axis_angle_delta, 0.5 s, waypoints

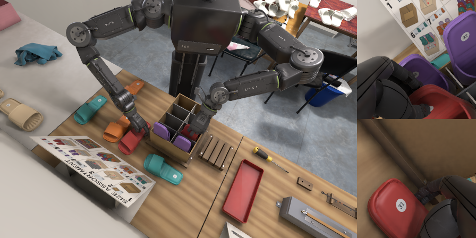R 402 -256 813, 15 -9 -99, 50 87 0, 67, tips 13 1 104, 20 80 106, 6 81 105, -8 33 50, -17 33 45. L 477 -13 999, -9 -7 -99, -88 48 4, 7, tips 13 -27 104, 21 -46 106, 4 -47 105, -9 -36 47, -18 -35 43. Base. Camera 842 -137 1690, -51 8 -86, -3 99 11

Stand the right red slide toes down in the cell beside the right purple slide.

right position: 0.0 0.0 0.0; gripper: 5.3; thumb: 0.1 1.6 0.0; index: 0.0 -0.7 0.1; middle: 0.0 -0.9 0.0; ring: -0.1 0.1 -0.1; little: 0.0 0.1 -0.1
left position: 0.1 0.0 -0.6; rotation: -0.95 0.15 -0.29 2.7; gripper: 0.0; thumb: 0.3 -1.5 -0.5; index: -0.2 1.0 -0.4; middle: 0.1 0.6 -0.3; ring: 0.0 0.0 0.0; little: 0.1 0.1 0.1
base: 0.0 0.0 0.0
